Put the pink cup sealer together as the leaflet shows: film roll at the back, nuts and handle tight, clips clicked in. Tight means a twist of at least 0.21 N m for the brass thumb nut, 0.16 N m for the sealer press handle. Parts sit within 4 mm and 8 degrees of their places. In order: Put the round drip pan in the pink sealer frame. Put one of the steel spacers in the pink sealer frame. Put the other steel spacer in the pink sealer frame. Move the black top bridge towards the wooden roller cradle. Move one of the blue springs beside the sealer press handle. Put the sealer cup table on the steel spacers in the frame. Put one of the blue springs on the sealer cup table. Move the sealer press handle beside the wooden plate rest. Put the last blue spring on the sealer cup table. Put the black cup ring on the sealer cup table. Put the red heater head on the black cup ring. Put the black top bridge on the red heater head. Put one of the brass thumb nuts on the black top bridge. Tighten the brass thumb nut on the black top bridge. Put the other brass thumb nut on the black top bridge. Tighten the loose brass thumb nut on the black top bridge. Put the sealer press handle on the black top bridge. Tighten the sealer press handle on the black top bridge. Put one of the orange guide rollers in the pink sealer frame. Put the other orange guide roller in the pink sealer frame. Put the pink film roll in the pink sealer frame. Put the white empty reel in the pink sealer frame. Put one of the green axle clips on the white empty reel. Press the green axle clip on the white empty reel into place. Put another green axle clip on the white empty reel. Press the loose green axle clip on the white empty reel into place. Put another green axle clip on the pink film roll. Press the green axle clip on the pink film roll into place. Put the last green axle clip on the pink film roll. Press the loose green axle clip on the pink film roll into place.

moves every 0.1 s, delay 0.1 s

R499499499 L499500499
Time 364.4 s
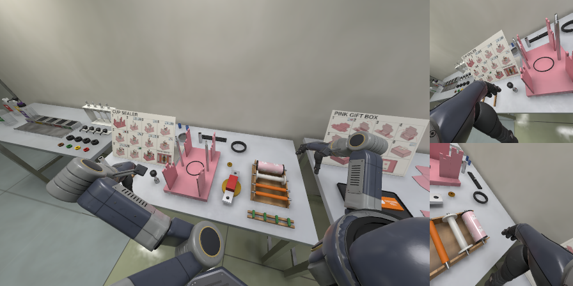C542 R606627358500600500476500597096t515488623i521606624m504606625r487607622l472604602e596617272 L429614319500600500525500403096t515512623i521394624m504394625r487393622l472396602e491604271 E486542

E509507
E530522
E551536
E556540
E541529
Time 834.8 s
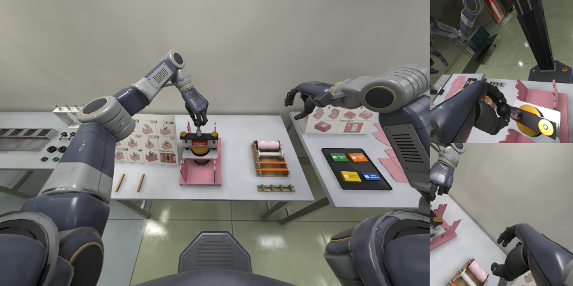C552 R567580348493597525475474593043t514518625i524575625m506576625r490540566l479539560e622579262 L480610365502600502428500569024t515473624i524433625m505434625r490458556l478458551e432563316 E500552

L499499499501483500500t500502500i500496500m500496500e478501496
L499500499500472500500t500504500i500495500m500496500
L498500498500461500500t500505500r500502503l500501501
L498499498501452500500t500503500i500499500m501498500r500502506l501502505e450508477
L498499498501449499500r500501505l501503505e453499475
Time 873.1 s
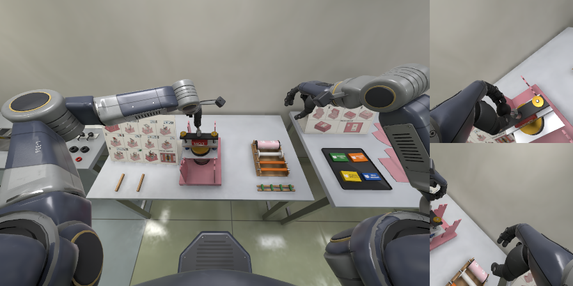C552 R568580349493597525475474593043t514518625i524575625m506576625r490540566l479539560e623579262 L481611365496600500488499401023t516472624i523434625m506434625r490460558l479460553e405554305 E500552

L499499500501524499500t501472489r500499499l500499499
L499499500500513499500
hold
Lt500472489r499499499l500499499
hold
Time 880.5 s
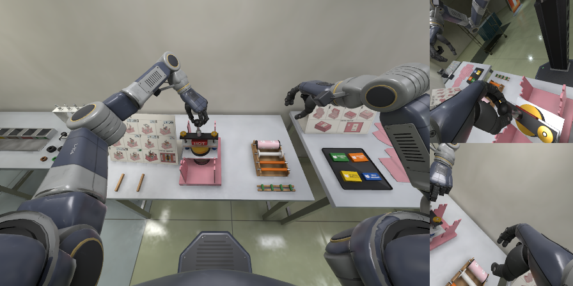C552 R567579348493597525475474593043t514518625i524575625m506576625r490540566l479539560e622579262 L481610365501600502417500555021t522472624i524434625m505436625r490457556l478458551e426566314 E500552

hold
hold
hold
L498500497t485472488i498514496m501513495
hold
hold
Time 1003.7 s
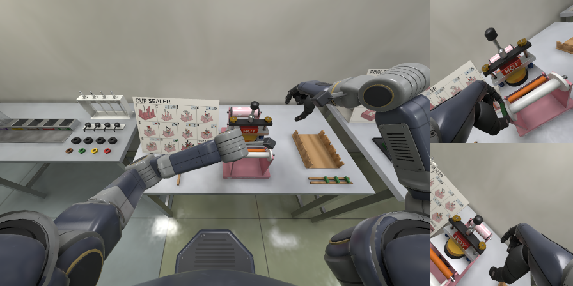C552 R567580349493597524475475593039t515510624i515583625m506544574r490540566l479539560e620583266 L519618331510599503497504400016t515474624i515431625m507455563r490457556l478458551e444605302 E500552

L499498499t500502500i500498500
L499492498500498500500t500503500i500497500
L499488496500496500500t500504500i500497500
L499491493t500504500m500500502r500501501l500501501
L499496491501498500500t500504500i500499500m500501506r500501502
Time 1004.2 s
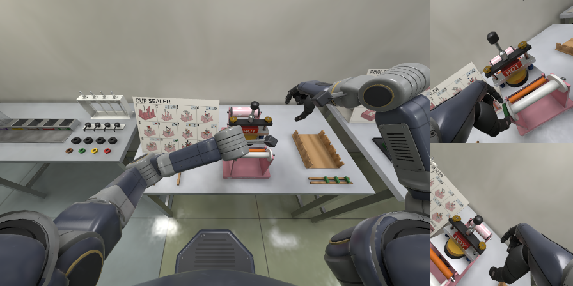C552 R567580349493597524475475593039t515510624i515583625m506544574r490540566l479539560e620583265 L519615330510599503499504400022t515478624i515427625m507455563r490457556l478458551e446604303 E500552

L499498493m500502507r500502506l500501504
L499499496500500500500m500501507r500501504l500501504
Lm499500506r500503504l501501506
Li500499500r500501505
L499500498l501501504
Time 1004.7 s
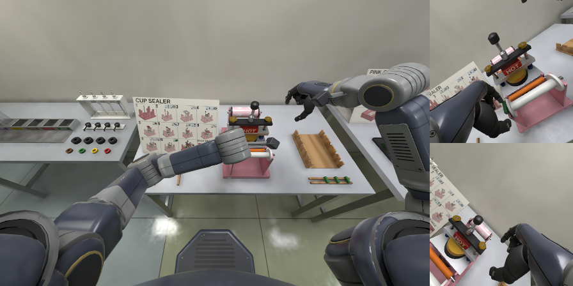C552 R567580349493597524475475593039t515510624i515583625m506544574r490540566l479539560e620583266 L519614328510599504500504400024t515481624i515426625m506457573r490460563l479460557e446604303 E500552

L499500492m500500501r500499503l500500502
L499501486l500500501
L499503489
L499505495e497501499
L499506499
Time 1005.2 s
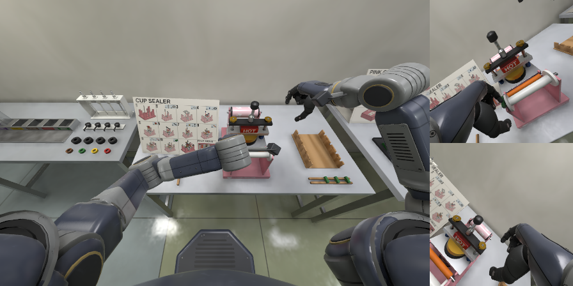C552 R567580349493597524475475593039t515510624i515583625m506544574r490540566l479539560e620583266 L519616324510599504500504400024t515481624i515425625m506457574r490460566l479461559e446606302 E500552

L499507500
L499509499
L499511499i500500501
L499511499
L499512498
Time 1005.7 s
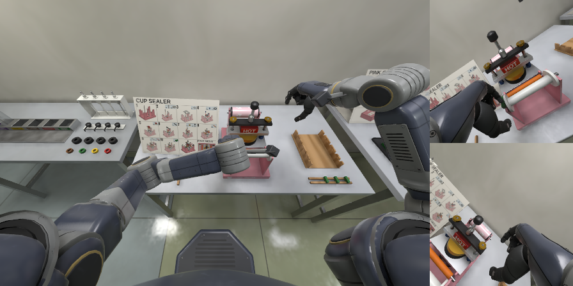C552 R567580349493597525475475593039t515510624i515583625m506544574r490540566l479539560e620583266 L519617325511599507500507400023t515481624i515427625m506457574r490460566l479461559e446606302 E500552

Li500498501
hold
Li499497501
Li499497502
R501501499 L497509499i499496502
R512511495499501500500 L488493501497501502500
R524522490497503501500 L477477505498502502500
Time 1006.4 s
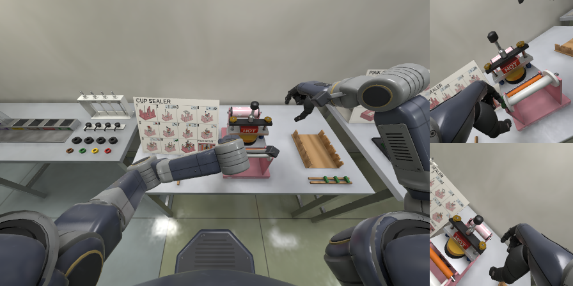C552 R568581349493597524475475593039t515510624i515583625m506544574r490540566l479539560e620585264 L518616325510599507500507400024t515481624i515426626m506457574r490460566l479461559e445606302 E500552

R530529486497503501500 L464470509501503500500i500500499e475490505
R532532484497503501500 L453475509503504501500i500502499e462494499
R532534484496504501500 L448479511503504501500e458498492
R533535485496504501500 L448480512503504501500e458499488
R534536486496504500500 L449481513504504501500e459499484
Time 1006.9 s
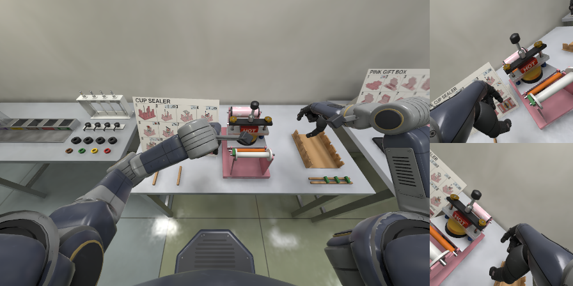C552 R585598341492598518482480596039t515510624i515583625m506544574r490540566l479539560e616599245 L496603331509599509494510401025t515481624i515425626m506457574r490460566l479461559e426603300 E500552

R534535486496504500500 L450481513504504502500
R534535486496504501500e488513477 L449481512504504502500
R534535486496504501500 L449481512504504501500
R533535485496504501500 L449481512504504501500
R533535486496504501500 L449481513504504501500
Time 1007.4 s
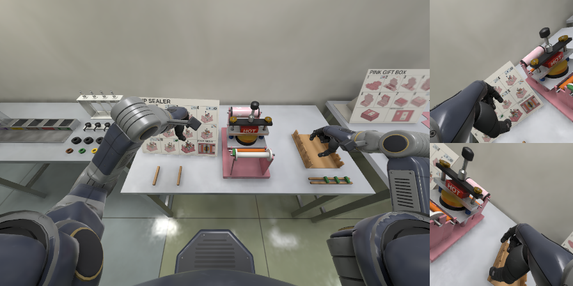C552 R604618334491599512489487599039t515510624i515583625m506544574r490540566l479539560e609607233 L468593338508598516485517403025t515481624i515425626m506457574r490460566l479461559e407604288 E500552

R534535486496504500500 L449481513504504501500e475497479
R534535486496503500500 L449482512504504501500e478495480
R534535486496503501500 L451482511504503502500e482495483
R533535486496504501500 L455483511504503501500
R532533487496504500500 L465487509503503501500
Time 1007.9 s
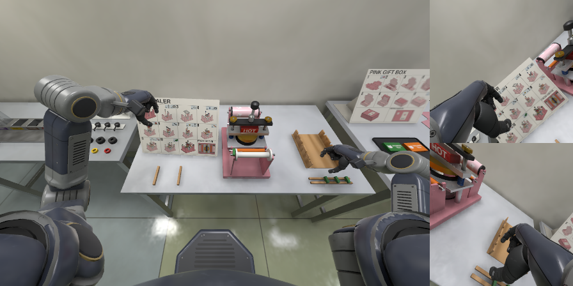C552 R623638326490599505496495600039t515510624i515583625m506544574r490540566l479539560e605611229 L441583345507597523478524405025t515481624i515425626m506457574r490460566l479461559e396601278 E500552

R529530488496504500500e501499500 L475491505502502501500
R523523491e502498500 L487495502
R516516493499502500500
R508507496499501500500
R502502498
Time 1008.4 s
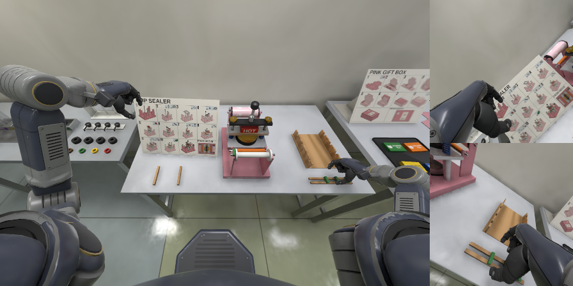C552 R636651321489599501501500600039t515510624i515583625m506544574r490540566l479539560e605611229 L432579348507597525475526407025t515481624i515425626m506457574r490460566l479461559e395600276 E500552

hold
R499499499
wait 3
L500500499
hold
hold
R498512500t500505500i500495500
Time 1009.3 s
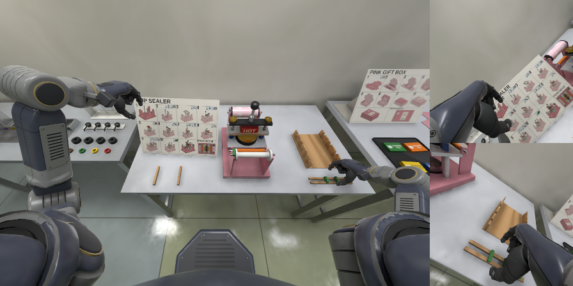C552 R636651321489599500501500600039t515510624i515583625m506544574r490540566l479539560e606611229 L432579348506597525475526407025t515481624i515425626m506457574r490460566l479461559e395600276 E500552

R497524501t500513500i500487500
R497526501
R499520500500500499500t500511500i500488500
R499511499t500509500i500489500
Rt500509500i500493500
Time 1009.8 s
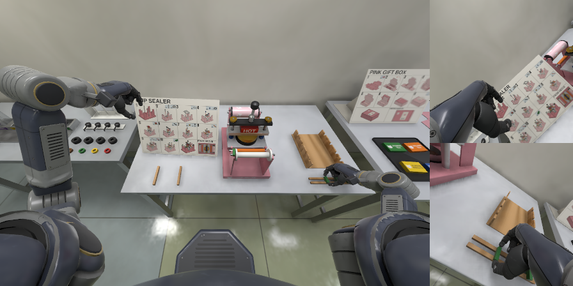C552 R635662322490599500501500600017t515524624i515568626m506544574r490540566l479539560e602614231 L432579348506597525475526407025t515481624i515425626m506457574r490460566l479461559e395600276 E500552

Rt500500499i500499499
Rt501503499i501494498m500500499r500500499l500501499
Rt501507498i501490497m500500497r500500497l501500497
R500500499t501509498i501489498
Rt501511498i501488498m500500497r500500497l501501497
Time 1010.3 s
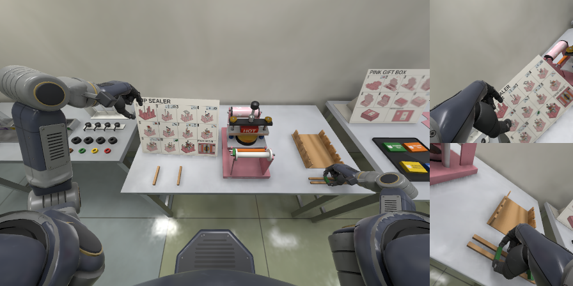C552 R635662322490599500501500600016t515525624i515567625m506544572r490540564l479539557e602614231 L432580348506597525475526407025t515481624i515425626m506457574r490460566l479461559e395600276 E500552

Rm500500497r500500497l501500497
Ri502488497m500500497l500500498
Rm500500497r500500497l500500498
R499497499m500500497l500500498
R497484499m500500497r500501497l500501498e504495496
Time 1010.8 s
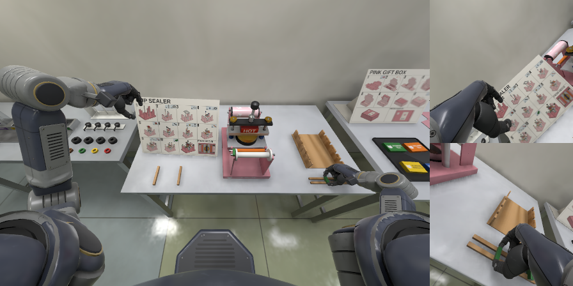C552 R635662322490599500501500600016t515525624i515567626m507544567r490540559l479540554e602614230 L432579348506597525475526407025t515481624i515425626m506457574r490460566l479461559e395600276 E500552

R493470500e507492494
R480465502i501489497m500500497r500501498l500501498e503496494
R465467504
R458470505e487512503
R456472505m500501499r499501499l500501499e479520512
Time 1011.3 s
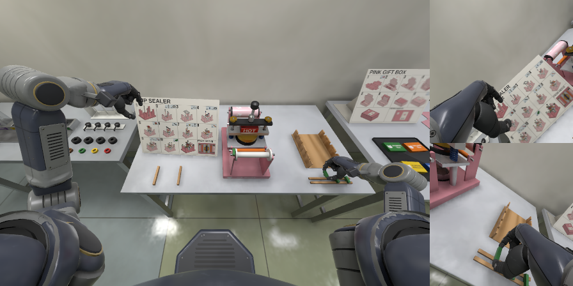C552 R622645323490600500501500600016t515525624i515567625m507544563r490541557l478541551e601615229 L432579348506597525475526407025t515481624i515425626m506457574r490460566l479461559e395600276 E500552

R456472506e476522519
R457472505e479518521
R457473505e489510517
R457473505e500502513
R457472505e507497513
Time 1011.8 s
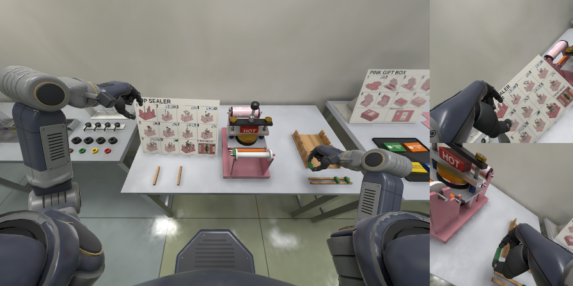C552 R598631326490600500501500600016t515524624i515566625m507545563r490542556l478542551e593622237 L433580348506597525475526407025t515481624i515425626m506457574r490460566l479461559e395600276 E500552

R457472505e511494516
R457473505500499500500e515491519
R456473505e520486523
R457473505e520483529
R457473504e516483535
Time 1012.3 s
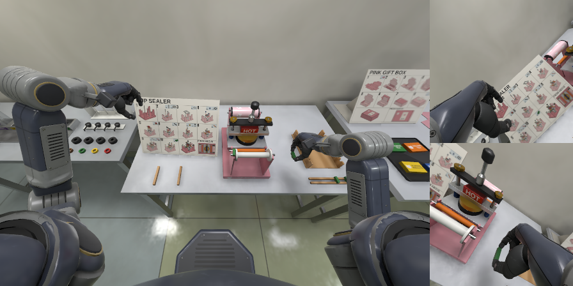C552 R574616330491600500501500600016t515524624i515566625m507545563r490542556l478542551e601616249 L433580348506597525475526407025t515481624i515425626m506457574r490460566l479461559e395600276 E500552

R459478504e510485537
R463486504e504489533
R476501503e497499515
R489512500e493508497
R497510499
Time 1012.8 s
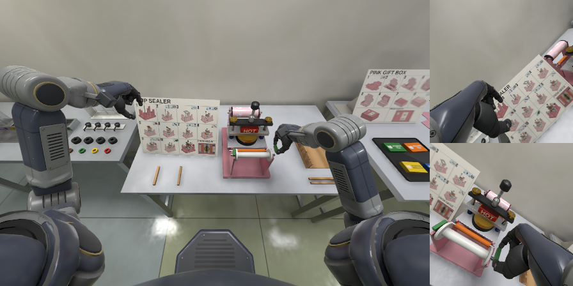C552 R559612331490600500501500600016t515524624i515566625m507545563r490542556l478542551e602613261 L433580348507597525475526407025t515481624i515425626m506457574r490460566l479461559e395600276 E500552

R500503499
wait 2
R500500499
hold
R501501499
R503502500501499501500t500511497r500501499
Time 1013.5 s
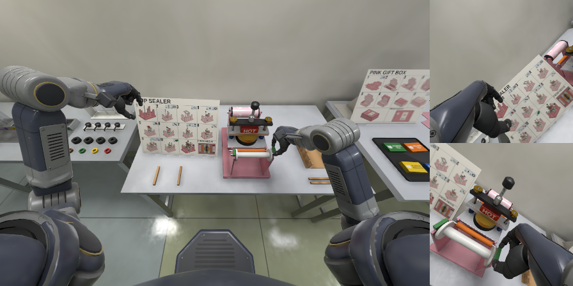C552 R558613331490600500500500600016t515524624i515566625m507545563r490542556l478542551e601614260 L433580348507597525475526407025t515481624i515425626m506457574r490460566l479461559e395600276 E500552

R504504501
R502504501
R500505500
R499505499
R499505499
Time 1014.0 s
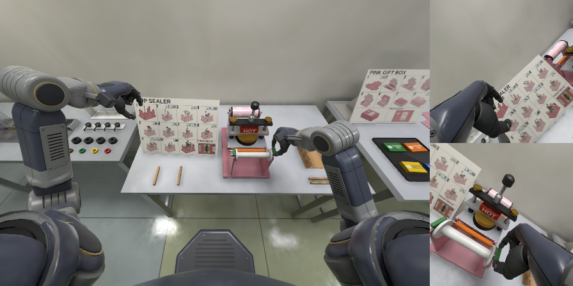C552 R559616332489599501500499600016t514524624i515566625m507545563r490543556l478542550e600616257 L433580348507597525475526407025t515481624i515425626m506457574r490460566l479461559e395600276 E500552

R499505499
R499505499
R500503499
hold
hold
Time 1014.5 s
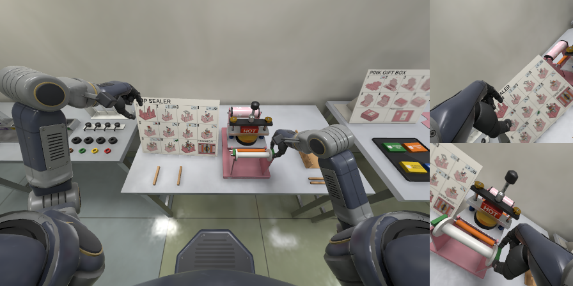C552 R559618332489599501500499600016t514524624i515566625m507545563r490543556l478542550e599617256 L433580348507597525475526407025t515481624i515425626m506457574r490460566l479461559e395600276 E500552

R502500498500498500500t500507499i501493499
R503499498500496500500t500502500i500498500
R503499498500497500500t500499500i500501500
R502498498t499497500i500502500
R501494497500502500500t499496500i500503500
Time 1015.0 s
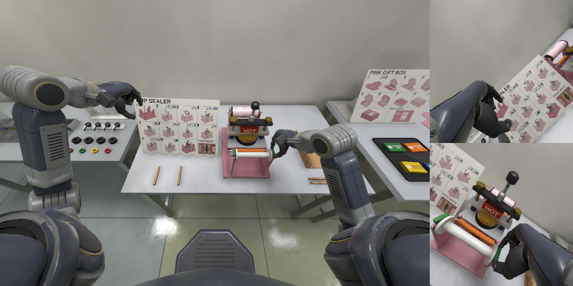C552 R560618332489599500496499600018t515523624i515568626m507545563r490543556l478542550e599617255 L433580348507597525475526407025t515481624i515425626m506457574r490460566l479461559e395600276 E500552

R500490495501504500500t499495500i500505500m500500501r500500501l500500501
R500491492501503500500t500498500m500499505r500500503l500499503
R500495490m500498507r500497505l501497504
R500499493t501500500m500498508r500498506l500499504
Ri500501500m500500506r500499503l500499503
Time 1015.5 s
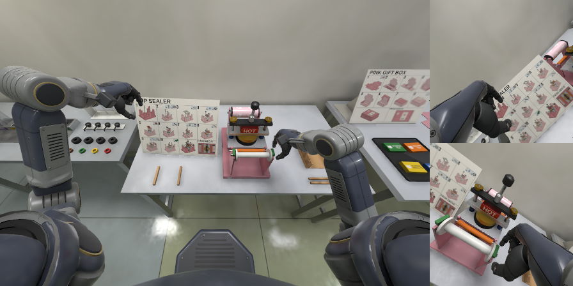C552 R560614329489599502500498600024t514519624i515574626m507543568r490541560l478539554e599617255 L433580348507597525475526407025t515481624i515425626m506457574r490460566l479461559e395600276 E500552

Rm500501504r500500502l500500502
Rr500500502l501500502
R500499497
R500500491m500500501r500500502l501500502
R500501485r500500502e499503490
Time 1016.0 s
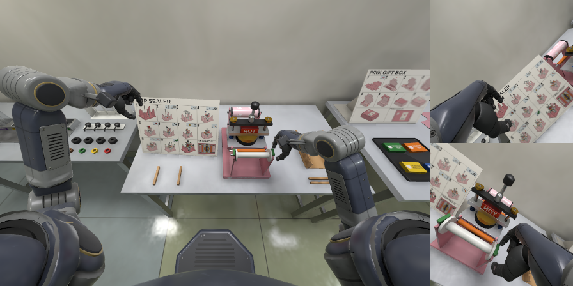C552 R560614328489599501500499600025t515519624i515574626m507544573r490540564l479540557e599617254 L433580348507597525475526407025t515481624i515425626m506457574r490460566l479461559e395600276 E500552

R500503489r500500502l500500502e498503491
R500505495
R500506499l500500501
R500508499499500500500
R500510499
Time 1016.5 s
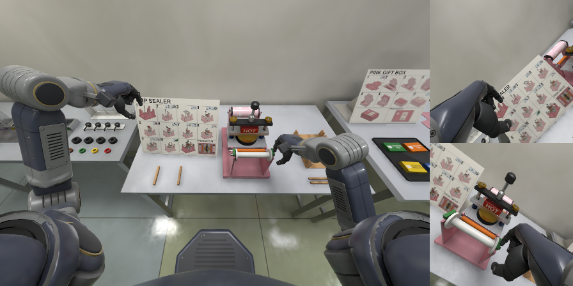C552 R560616325489599503500497600025t515519624i515574625m507543574r490540566l478539559e597619250 L433580348507597525475526407025t515481624i515425626m506457574r490460566l479461559e395600277 E500552

R500511499
R500512499
R500513499
hold
hold
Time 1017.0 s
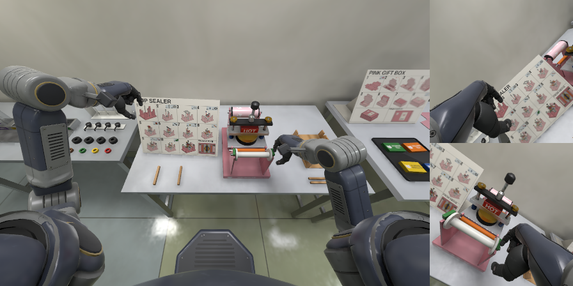C552 R560616326489599505500495600024t515519624i515573625m507543574r490540566l478539559e596621249 L433580348507597525475526407025t515481624i515425626m506457574r490460566l479461559e395601277 E500552

R511503498t500491500i501511501
R524496498i501513501
R538502499i500513500
R544512497i499503500
R546518495499501500500i499498500e492505473
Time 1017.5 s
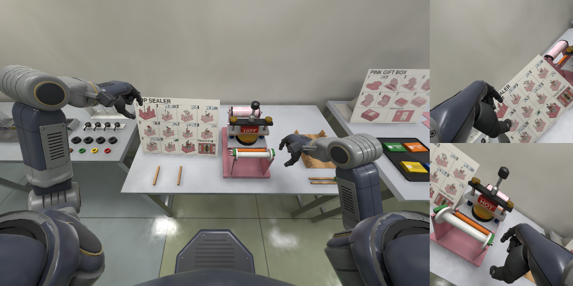C552 R571617324489599501500499600039t515511624i516587626m507543574r490540566l478539559e596620242 L433580348507597525475526407025t515481624i515425626m506457574r490460566l479461559e395600276 E500552

R546519496e493503477
R546520497e493503484
R546520498i500499500e487508494
R546520498e484510503
R546520497500501500500e488508507
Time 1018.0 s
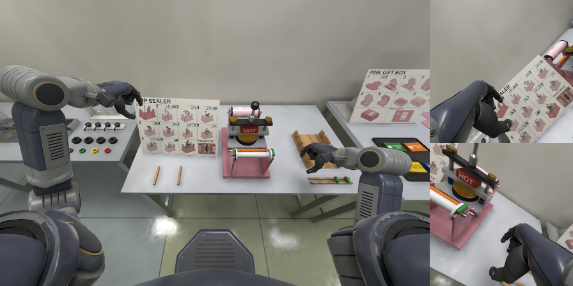C552 R596628323489599501501499600039t515510624i515584626m507543574r490540566l478539559e590624237 L432580348507597525475526407025t515481624i515425626m506457574r490460566l479461559e395600276 E500552

R546520496e496504506
R545520497
R546519497500501499500
R546519497
R546520497
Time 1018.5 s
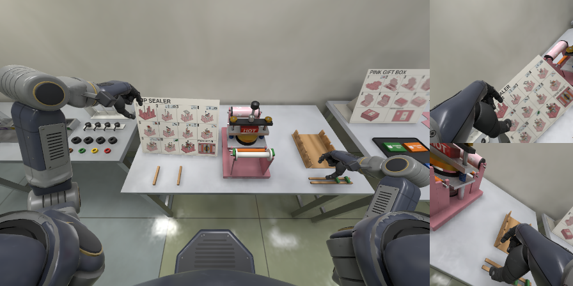C552 R622639322488599500502500600039t515510624i515584626m507543574r490540566l478539559e593622238 L433579348507597525475526407025t515481624i515425626m506457574r490460566l479461559e395600276 E500552

R545520497
R542518497
R538516498500501499500e517486504
R530512498
R521508498
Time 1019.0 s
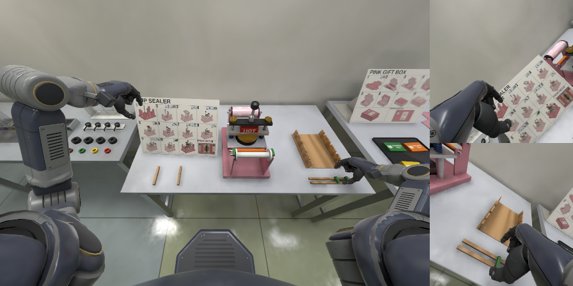C552 R645650321489599500503500600039t515510624i515584626m507543574r490540566l478539559e602615241 L432579348506597525475526407025t515481624i515425626m506457574r490460566l479461559e395600276 E500552

R510504499
hold
hold
hold
hold
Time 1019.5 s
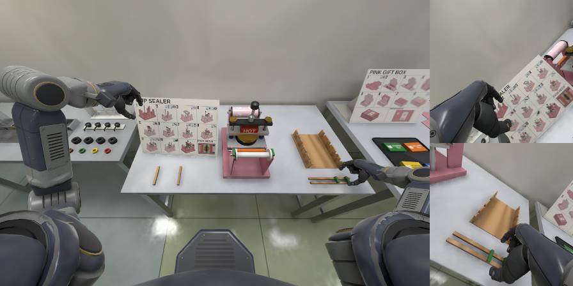C552 R649651321489599500503500600039t515510624i515584626m507543574r490540566l478539559e603615242 L432580348506597525475526407025t515481624i515425626m506457574r490460566l479461559e395600276 E500552

hold
hold
R499499500
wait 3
R497512500t500508500i500493500
R496524500t500512500i500489500
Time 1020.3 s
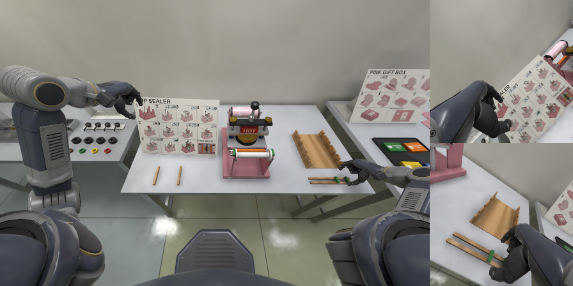C552 R649652321489599500503500600038t515510624i515583626m507543574r490540566l478539559e603615242 L432580348506597525475526407025t515481624i515425626m506457574r490460566l479461559e395600276 E500552

R497526500t500511500i500489500
R499520499500500499500t500510500i500487500
R499511499t500509500i501487500
Rt500509500i500493499
Rt500500499
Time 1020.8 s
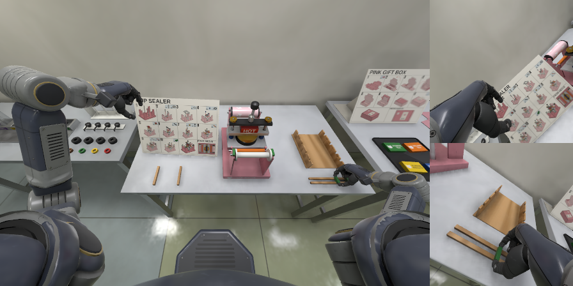C552 R648662322490599500503500600016t515524625i515568627m507543574r490540566l478539559e600617243 L432580348506597525475526407025t515481624i515425626m506457574r490460566l479461559e395600276 E500552

Rt500504498i501492497m500500498r500500499l501500499
Rt501508497i502487496m500500497r500500497l501500497
Rt501510498i502487497m500500497
Rm500500497r500500497l501500497
Rm500500497r500500497l501500498
